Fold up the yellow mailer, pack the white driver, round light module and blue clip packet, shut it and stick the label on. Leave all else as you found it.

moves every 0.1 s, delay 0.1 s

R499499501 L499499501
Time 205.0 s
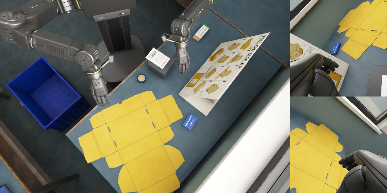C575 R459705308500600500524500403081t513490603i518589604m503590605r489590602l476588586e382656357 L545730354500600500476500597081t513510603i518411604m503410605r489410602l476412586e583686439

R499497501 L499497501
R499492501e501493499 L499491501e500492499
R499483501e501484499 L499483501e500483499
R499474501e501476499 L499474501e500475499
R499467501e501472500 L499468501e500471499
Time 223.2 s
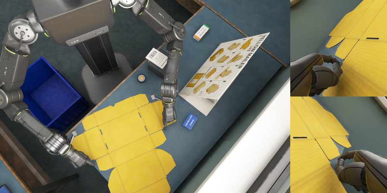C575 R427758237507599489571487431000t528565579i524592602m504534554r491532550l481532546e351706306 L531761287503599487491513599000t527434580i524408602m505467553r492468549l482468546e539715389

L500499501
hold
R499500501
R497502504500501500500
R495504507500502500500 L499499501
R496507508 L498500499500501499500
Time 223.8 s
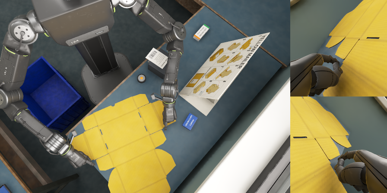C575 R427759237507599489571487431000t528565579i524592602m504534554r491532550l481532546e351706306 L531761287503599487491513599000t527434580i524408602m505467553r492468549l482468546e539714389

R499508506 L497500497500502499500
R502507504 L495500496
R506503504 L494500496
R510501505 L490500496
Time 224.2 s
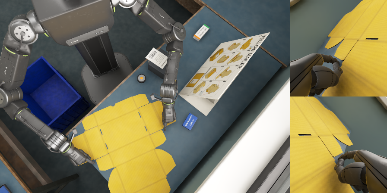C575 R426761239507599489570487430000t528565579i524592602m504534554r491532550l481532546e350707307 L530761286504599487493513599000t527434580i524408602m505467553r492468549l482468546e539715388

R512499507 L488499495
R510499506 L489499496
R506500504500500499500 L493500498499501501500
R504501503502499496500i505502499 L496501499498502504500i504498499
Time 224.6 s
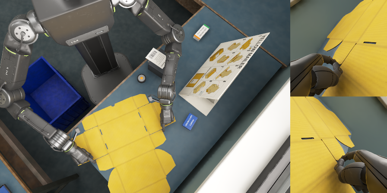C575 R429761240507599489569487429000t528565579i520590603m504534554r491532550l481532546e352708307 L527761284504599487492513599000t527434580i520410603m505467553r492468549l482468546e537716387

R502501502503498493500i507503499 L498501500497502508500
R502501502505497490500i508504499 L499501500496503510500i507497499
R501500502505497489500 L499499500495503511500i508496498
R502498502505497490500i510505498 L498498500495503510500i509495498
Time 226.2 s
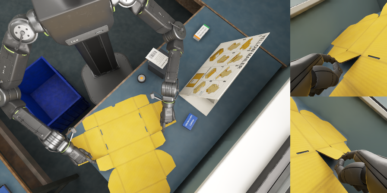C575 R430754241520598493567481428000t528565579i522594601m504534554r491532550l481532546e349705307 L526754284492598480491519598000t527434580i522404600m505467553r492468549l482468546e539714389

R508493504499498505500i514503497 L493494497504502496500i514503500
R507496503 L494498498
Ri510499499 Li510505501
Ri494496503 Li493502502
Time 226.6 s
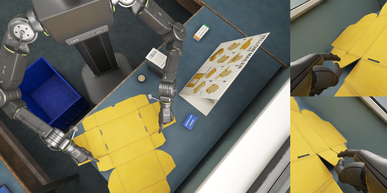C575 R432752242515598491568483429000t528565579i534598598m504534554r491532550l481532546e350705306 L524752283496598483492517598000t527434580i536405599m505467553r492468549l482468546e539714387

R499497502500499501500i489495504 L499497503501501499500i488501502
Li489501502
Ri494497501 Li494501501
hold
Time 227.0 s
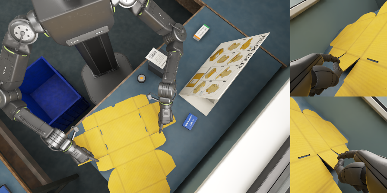C575 R433752242514599492569484429000t528565579i527594601m504534554r491532550l481532546e350705306 L524751283497599484493515599000t527434580i527407601m505467553r492468549l482468546e539713386

hold
R495496499 L505497501
R490493496 L510494502499501500500
R486493494 L515494504
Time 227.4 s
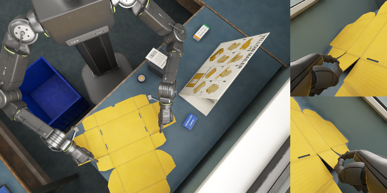C575 R432752241514599492569485429000t528565579i524592602m504534554r491532550l481532546e350705306 L524751283497599485493515599000t527434580i525408602m505467553r492468549l482468546e539713386

R485497494 L515498506e508491505
R485507494 L515508507
R486517495 L513517507
R489526496 L511525506
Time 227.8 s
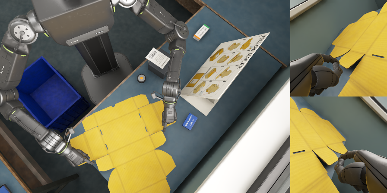C575 R428751239514599492569484429000t528565579i524592602m504534554r491532550l481532546e348702306 L529751284497599484494516599000t527434580i524408602m505467553r492468549l482468546e542711388

R491527497 L508527504
R495519499 L505520503
R497510500
hold
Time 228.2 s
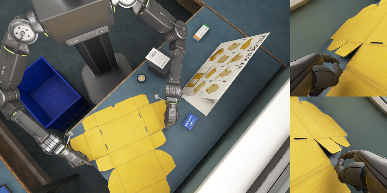C575 R425759238514599492569484429000t528565579i524592602m504534554r491532550l481532546e348705307 L532759285497599484494516599000t527434580i524408602m505467553r492468549l482468546e541712389

hold
hold
R500502501496501498500 L499502501496500498500
R500504501491501496500 L499504501492500496500
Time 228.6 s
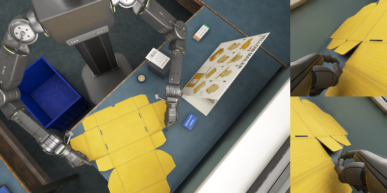C575 R424760238514599492569484429000t528565579i524592602m504534554r491532550l481532546e348705307 L533760285497599484494516599000t527434580i524408602m505467553r492468549l482468546e541712390

R500507502488501494500 L498506501489500495500
R500507502488500494500 L498506501488500495500
R504507504491500496500 L495507500491500497500
R508507504 L492507498
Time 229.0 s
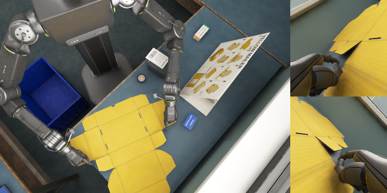C575 R425762237520596480567472432000t528565579i524592602m504534554r491532550l481532546e347708310 L532762285502596472495528596000t527434580i524408602m505467553r492468549l482468546e539715393

R512505506498500499500 L489505496
R513502506500500499500 L487502494499501500500
R511497506 L488498495499501501500
R509492505501500498500 L490493497
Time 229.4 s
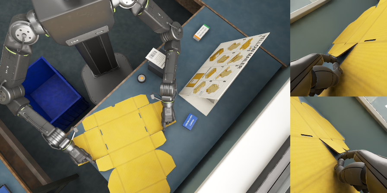C575 R428764239521595477567469432000t528565579i524592602m504534554r491532550l481532546e348711312 L529764283502595470496531595000t527434580i524408602m505467553r492468549l482468546e536718393

R509486505i500499501 L491486497
R510481506 L490480497
R514477507 L486476494
R517475509i501501500 L483475493
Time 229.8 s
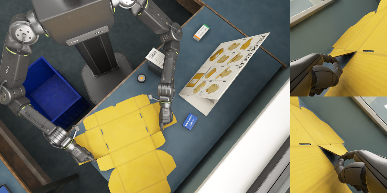C575 R432759240523595478566469432000t528565579i523591603m504534554r491532550l481532546e349712312 L526759282501595469496531595000t527434580i524408602m505467553r492468549l482468546e536719392

R522477511499500501500 L477477490
R527479513498500502500i502502499 L473480489501499498500
R531484515498501504500i502502499 L468484487502499496500
R532489516497501506500 L467489487502498494500
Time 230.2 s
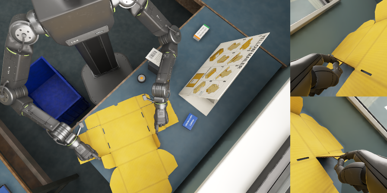C575 R439752243521595477567469432000t528565579i524591602m504534554r491532550l481532546e351713312 L518752278502595470495530595000t527434580i524408602m505467553r492468549l482468546e534719388

R533496517497502507500i501502499 L466495487503498493500i501499499
R532502516497502507500e530513497 L467502487503498493500
R531509515498502505500 L469509488i501498499
R527515514 L472515489501499497500i501499500
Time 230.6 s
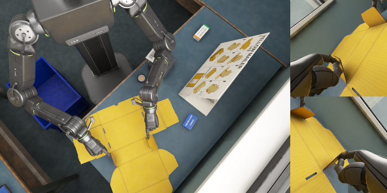C575 R450751248513596474567472431000t528565579i524593601m504534554r491532550l481532546e360718311 L507751274510596473495528596000t527434580i524408602m505467553r492468549l482468546e527723380

R522520512i501500500 L477520491
R516521509i500499501 L482521493i501500500
R511518506i500498501 L489518496
R506514504 L493513498
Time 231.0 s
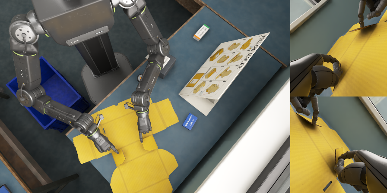C575 R457757252512596473567472431000t528565579i525595601m504534554r491532550l481532546e368722312 L500757271512596474495527596000t527434580i524407602m505467553r492468549l482468546e520726376

R503508502 L497508500
R500501501 L500501501i500501500
R493483498i500497501 L506484504
R485465495 L514465507i500501501e520487502
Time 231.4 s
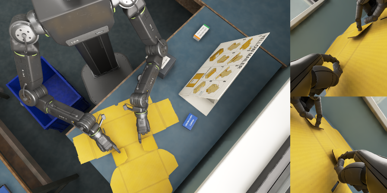C575 R458760252512596473567472431000t528565579i525594601m504534554r491532550l481532546e370723313 L499760270512596474495527596000t527434580i525407601m505467553r492468549l482468546e518727375

R479449491i500497501 L522449511i500502501
R477444491500499501500i500499500 L527443514
R484456501501493502500i500501500 L533450525504496502500i499501500
R496473514503486504500 L539462536507492505500i499499500
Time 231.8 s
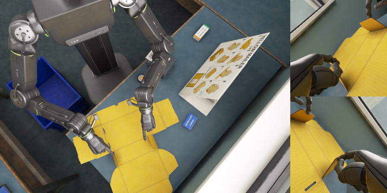C575 R452744249511596473568472432000t528565579i524591602m504534554r491532550l481532546e364718310 L506744274512596473495527596000t527434580i525409602m505467553r492468549l482468546e525722377

R508487522505480505500 L545475545510489507500
R516495523505478506500 L549486547511487507500
R521499521505478506500 L553498545511487507500
R524502518505478506500 L556510541512487507500
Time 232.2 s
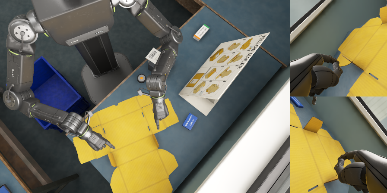C575 R454740256511597480582480447000t528565579i524592602m504534554r491532550l481532546e361712306 L521736288508599485481517597000t527434580i524408602m505467553r492468549l482468546e535717385

R526503515506478505500 L557519537512487507500e520485530
R526504513506478505500 L554522534511488506500
R527505511506478505500 L538516524508491504500
R527505511505478506500 L520507513
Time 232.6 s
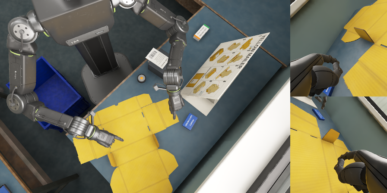C575 R463741261508599489594488469000t528565579i524592602m504534554r491532550l481532546e367709301 L539742300501600498467502594000t527434580i524408602m505467553r492468549l482468546e542712396

R527505511505478506500
R527506511505479505500
R527506511505479505500 L499499501500500500500
R526505511504480505500
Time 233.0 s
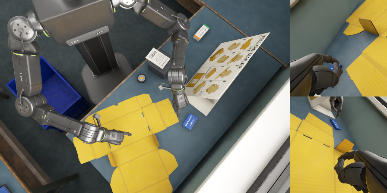C575 R472744264503600496600496493000t528565579i524592602m504534554r491532550l481532546e379707297 L542743302500600501464499593000t527434580i524408602m505467553r492468549l482468546e543711398

R518502509503485504500e528491496
hold
hold
hold
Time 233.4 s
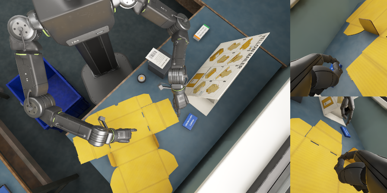C575 R478745267499600500600501509000t528565579i524592602m504534554r491532550l481532546e389704296 L543743302500600501464499593000t527434580i524408602m505467553r492468549l482468546e543711398

hold
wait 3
L499500500
hold
hold
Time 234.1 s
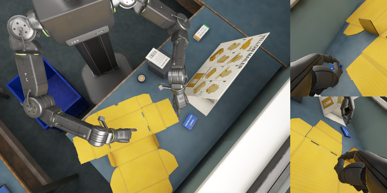C575 R478745267499600500600501509000t528565579i524592602m504534554r491532550l481532546e389704295 L542743302500600501464499593000t527434580i524408602m505467553r492468549l482468546e543711398

hold
R489505489 L494504485495506500500
R478510478 L488510470490512499500
R470516468500501499500 L481516459487517499500
R469519467 L476518459485518498500
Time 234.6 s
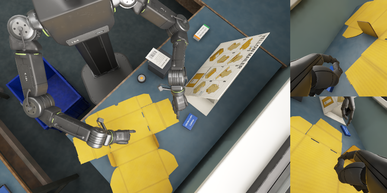C575 R475746264499600500600501509000t528565579i524592602m504534554r491532550l481532546e388704295 L541745298500600496469503595000t527434580i524408602m505467553r492468549l482468546e542712396

R473526472 L469520464485519499500
R480532480 L466519472485518499500
R488529489 L474514483489513499500
R494522496 L485507492
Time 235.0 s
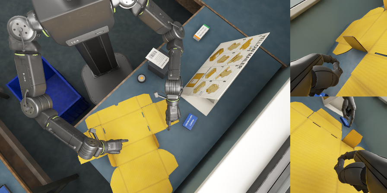C575 R466754254501600500600499508000t528565579i524592602m504534554r491532550l481532546e386706296 L532751285498598481490519598000t527434580i524408602m505467553r492468549l482468546e537717391

R498514499 L495502498497502500500
R500510501 L496499500
Ri499501500 L491496497
R500508501i499500500 L483494492
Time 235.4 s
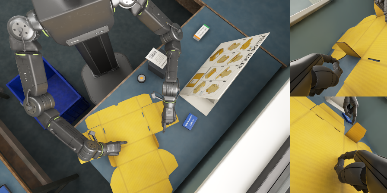C575 R465760253501600500600499508000t528565579i525593602m504534554r491532550l481532546e387707297 L528753282498597475496525597000t527434580i524408602m505467553r492468549l482468546e536718390

R499507501i499498500 L476491488500500499500
R497506500 L472490487501499498500
R496506499 L469491487502499496500
R495505499i499497501 L467493486503498494500
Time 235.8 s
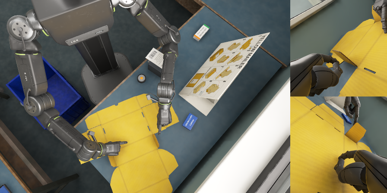C575 R464760252503600500600497508000t528565579i525596600m504534554r491532550l481532546e387708298 L521751279498597476496524597000t527434580i524408602m505467553r492468549l482468546e533720386

R495504499i498494503 L464498486503498493500
R494504499i497492504 L463503485503498493500i501500500
R494503498i497490504 L465510486502499495500
R493503498i497489505 L468515487
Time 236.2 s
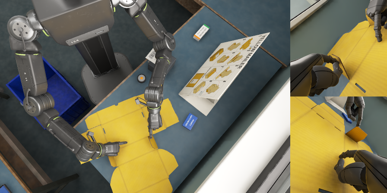C575 R463761252502600500600498509000t528565579i526599599m504534554r491532550l481532546e386708298 L510750275506598479495521598000t527434580i524408602m505467553r492468549l482468546e526723379

Ri497488505 L475519490
Ri496486506 L481520493i501500499
L488517496
Ri496485506 L493513498
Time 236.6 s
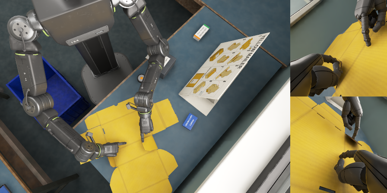C575 R462761251502600500600498509000t528565579i526600599m504534554r491532550l481532546e385708298 L501756271508598480496520598000t527434580i524408602m505467553r492468549l482468546e519726374

Ri497484506
Ri497485505 L500501500
Ri497484505 L505484502i500499500
Ri497483505 L512465505
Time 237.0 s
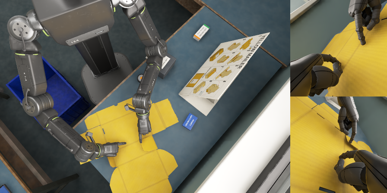C575 R462761251502600500600498509000t528565579i525598599m504534554r491532550l481532546e385708298 L499759270508598480496521598000t527434580i525408601m505467553r492468549l482468546e517727374

Ri497484505 L519449509
R498501501i497484505 L525443513i499501501e529480502
R501482504i497484505 L532452524503496501500
R507463509i497483505 L540464535505492503500
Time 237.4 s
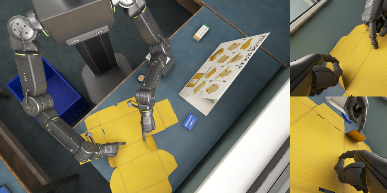C575 R462760251503600500600497508000t528565579i524596600m504534554r491532550l481532546e385708298 L505745273508598480496521598000t527434580i524407601m505467553r492468549l482468546e523723374

R522456521i499485503e499486492 L545478544508489504500
R537462535i501504499 L549486547508488505500e535479534
R547474544i502511498 L553498544509487505500e534478535
R549484545i502512498 L557508540509487505500
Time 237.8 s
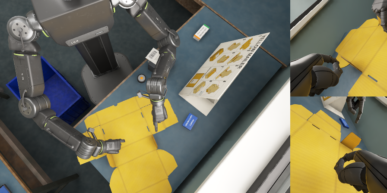C575 R468749257500600500600500508000t528565579i522579605m504534554r491532550l481532546e384704295 L519736285506599487485514598000t527434580i524408602m505467553r492468549l482468546e534718383

R536491532i502507498 L558517537509487505500
L554519533508488505500
R504498506 L538514523506491503500
R499499502
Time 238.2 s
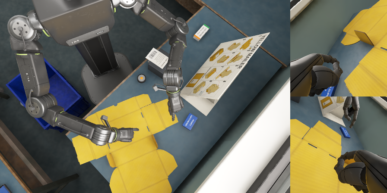C575 R481745268500600500600500508000t528565579i524591602m504534554r491532550l481532546e391704296 L538740298501600497470503595000t527434580i524408602m505467553r492468549l482468546e542712395

Ri500501500 L505501504
hold
hold
hold
